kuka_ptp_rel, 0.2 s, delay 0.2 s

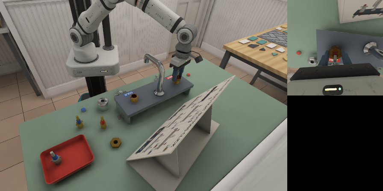R joints -51 41 72 0 66 -165, 467 504 930, 0 0 -100, 59 -80 0, 39. Torso joints 421. Camera 1096 201 1414, -72 15 -68, 16 99 5

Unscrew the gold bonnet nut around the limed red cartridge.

GRIP(53.2)
